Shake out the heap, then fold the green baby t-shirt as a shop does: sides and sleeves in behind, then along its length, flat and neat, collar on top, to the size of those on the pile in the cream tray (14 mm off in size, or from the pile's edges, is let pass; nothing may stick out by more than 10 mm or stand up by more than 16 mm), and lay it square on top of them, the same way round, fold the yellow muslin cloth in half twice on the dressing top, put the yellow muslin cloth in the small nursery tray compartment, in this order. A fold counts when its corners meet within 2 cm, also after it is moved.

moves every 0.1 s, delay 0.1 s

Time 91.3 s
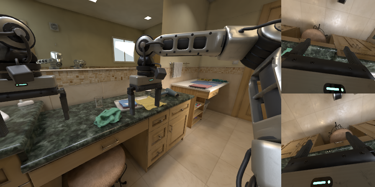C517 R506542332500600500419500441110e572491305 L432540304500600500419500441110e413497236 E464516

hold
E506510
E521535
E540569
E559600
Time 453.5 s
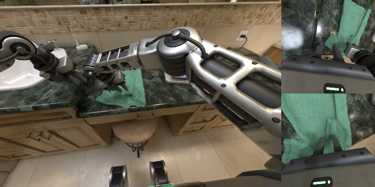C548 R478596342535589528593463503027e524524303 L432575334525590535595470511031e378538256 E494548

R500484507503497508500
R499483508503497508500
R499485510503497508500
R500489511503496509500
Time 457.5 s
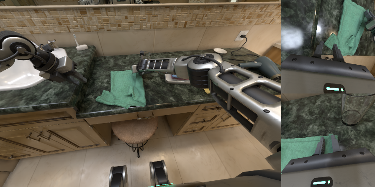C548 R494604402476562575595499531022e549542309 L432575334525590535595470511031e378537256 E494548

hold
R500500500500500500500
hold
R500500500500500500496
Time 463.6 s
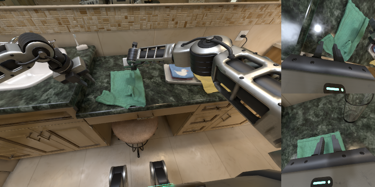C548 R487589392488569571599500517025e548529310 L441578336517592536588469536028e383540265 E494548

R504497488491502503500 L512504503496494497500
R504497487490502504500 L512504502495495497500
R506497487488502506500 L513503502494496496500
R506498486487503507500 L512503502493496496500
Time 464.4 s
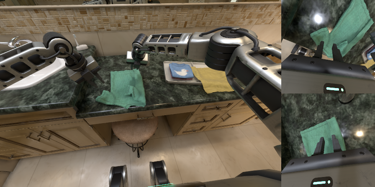C548 R491587381479587545598520505025e558527310 L451581338523595521578469554028e391542275 E494548

R508498484484505508500 L511502502491497496500
R507498484484506508500 L511502502490497496500
R507498484484506508500 L510503502490497497500
R506498484484507508500 L510503503491497497497
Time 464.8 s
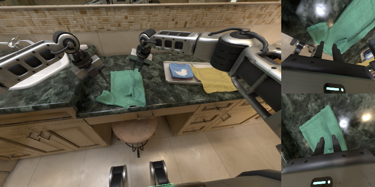C548 R494586374471592525594532491025e563529310 L456583339528596508574473562028e397543280 E494548

R506498484485507507500 L510502502491497497497
R506499484485507506500 L510502502491497497500
R506499485486508505500 L510502502492497497500
R505499485487508504500 L510503503492497498500
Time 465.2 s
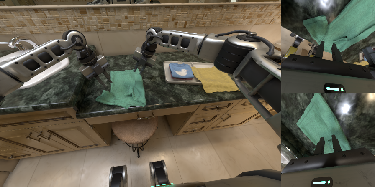C548 R497585367463593508589537474025e567530310 L460584339532595497570479568025e402543284 E494548

R504499484488508504500 L510503503493496499500
R504499485489509503500 L510503503494495499500
R504499485490509502500 L510503502495495499500
R503499486492509501500 L510504502496495500500
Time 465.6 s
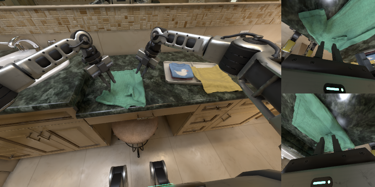C548 R499585360459591497582536456025e571531309 L465585341534593489565485574025e407544287 E494548

R502501486493510500500 L510504503497494501500
R502502485494511498500e511494497 L510504503498493501500
R501503484494513498500 L511505503498492501500
R501504484494514498500 L512505503498491501500
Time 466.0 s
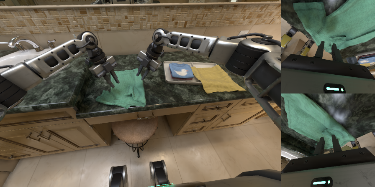C548 R500585354459591495574530440025e576530308 L469586342534593488558489580025e411544289 E494548

R501506483493514497500 L512505504498491501500
R502506483493515496500 L511506504498490501500
R501508483493516496500 L511506503497490501500
R501508483493516497500 L512506503497490501500
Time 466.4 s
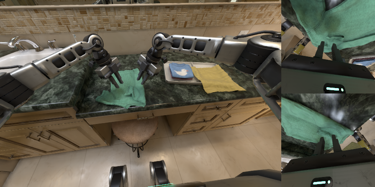C548 R500587347462592495560520423025e579528307 L474589343534593490546492588025e414545291 E494548

R501508483494516497500 L512506503498490501500
R501508483494516496500 L511506503498490502500
R501508484494516496500 L510505503498491502500
R501508486495515496500 L509505503498491501500
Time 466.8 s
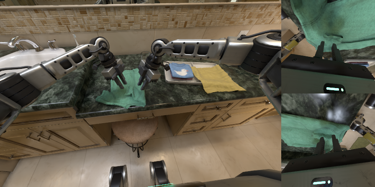C548 R501591339466594495541510409025e581527306 L479591345534594491533497594025e418546292 E494548

R501508487495513497500 L509504502499492500500
R501507487496512497500 L508504502499493500500
R501505489496510498500 L507503502499494501500
R500504492497508498500 L505503501499495501500
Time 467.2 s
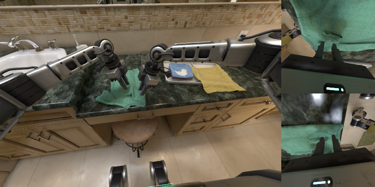C548 R501594334469595495522502403025e582527306 L483593346534594493522499598025e420547293 E494548

R500502496 L503502501
hold
R500500500500500500500 L500500500
hold
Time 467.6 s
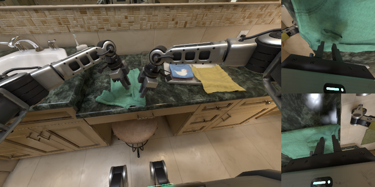C548 R501595332470595495517500401025e582526306 L484594346533594494519500598025e421547293 E494548

R500501500
R500504500 L500505500
R499508500 L499510500
R499512500 L499514500
R500514500 L499516500
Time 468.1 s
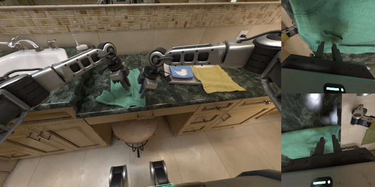C548 R501598332470595495517500401025e581528306 L484597346533594494519500598025e421548292 E494548

R500514500 L500516500
R499513500 L500515500
R499510500 L500512500
R500506500 L499508500
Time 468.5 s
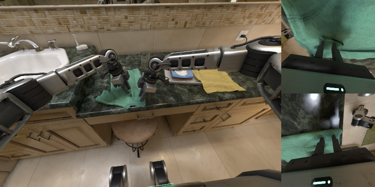C548 R501603332470595495517500401025e580531306 L484604346533594494519500598025e422551292 E494548

R501503500500499500500 L499504499
R501501500500498500500 L498501499
R503500500500497500500 L497500499
R504500500500496500500 L496500499
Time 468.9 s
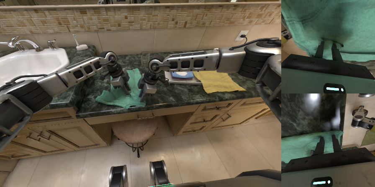C548 R501604332470595494520500402025e581531306 L483605346533594494519500598025e421552291 E494548

R506500500500494500500 L496500499
R506500500500494500500 L496500499
R506500500500494500500 L496500499
R506500499500494500500 L496500499
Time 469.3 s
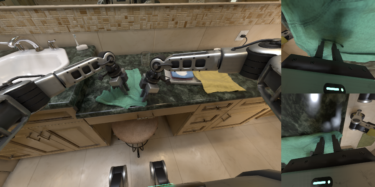C548 R504604332471595491528500404025e582532306 L481605345533594494519500598025e419552291 E494548

R505500499500495500500 L497500500
R503501500500496500500 L498500500
R502501500 L498500500
R501500500
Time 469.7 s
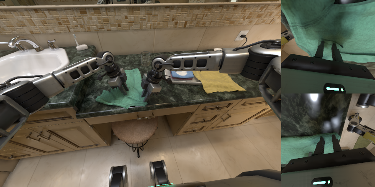C548 R505604332471595490534500406025e583532305 L480605345534594494519500598025e419552290 E494548

hold
hold
R500501500
R500502500
R500503500
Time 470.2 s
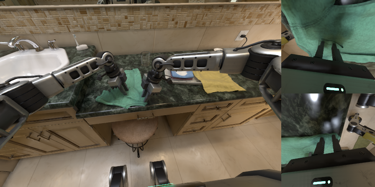C548 R505605332471595490534500406025e583532305 L480605345534594494519500598025e418552290 E494548

hold
R500502500
R500501500
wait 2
R500496500 L500496500
R500490500 L500491500500500501500
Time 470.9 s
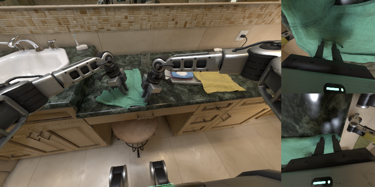C548 R505605332471595490534500406025e583532305 L480604345533594494519500598025e418551290 E494548

R500486500 L500486500
R501484500 L500485500500500502500
R501485500 L500486500
R501486500 L500488500500500502500
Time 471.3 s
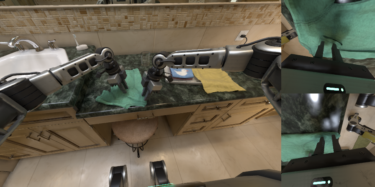C548 R506599332471595490534500406025e584529305 L480599345531595494519500598025e418548291 E494548

R502489500 L498491500501501503500
R503491501 L497493499503502504500
R504492502 L494495498505504506500
R506493502 L491495498506507507503
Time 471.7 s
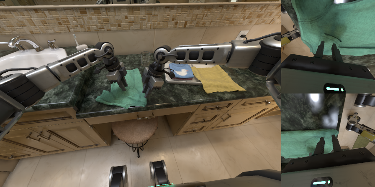C548 R507594332471595490534500406025e585527304 L479595345527596496521498598025e417546292 E494548

R508493502499500501500e506493497 L489495498507509508500
R509494502e508494496 L487496498507510509500
R510494503 L485496497508512510500
R511494502 L484496497508513510500
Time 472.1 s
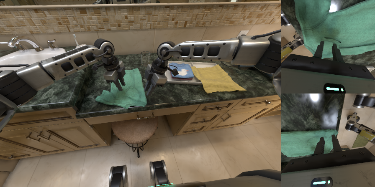C548 R510591333470595489534500406025e588525303 L474593344514599504534491594028e414542291 E494548

R512495503500500501500 L483497497508514510500
R512495503 L483497497507515510500
R513496503 L484497497506515510500
R512495503499500501500 L484498497505514509500
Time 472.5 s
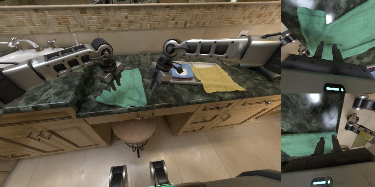C548 R515589334469595489534500406025e592525301 L467591342501599514555488583028e409539289 E494548

R512495503 L484499498504514507500
R512496503500500501500 L486499499503514505500
R513496503 L487500499502514504500
R513496503500500501500 L487501498501514503503
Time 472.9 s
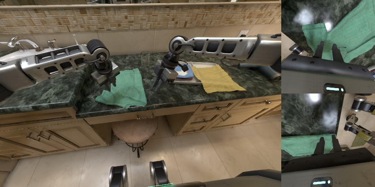C548 R521587336468594489534500406025e596525299 L460591342496598520572490568028e405538287 E494548

R514495503499500501500 L486503498501514503500
R515495504499500501500 L486504498501515503500e488496492
R516496504 L485505499501516503500
R516496504500500501500 L485505499501517503500
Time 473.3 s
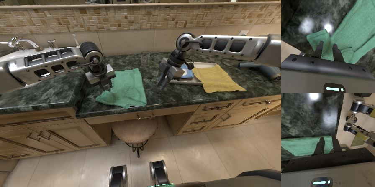C548 R527585337466593488534500406025e599525296 L454592341496597522586492551031e400537283 E494548

R516496504499500502500 L485506498500517503500
R517496504499500502500 L486506498500516503500
R516497504 L487506499501516502500
R515497503500500501500 L487506499501515502500
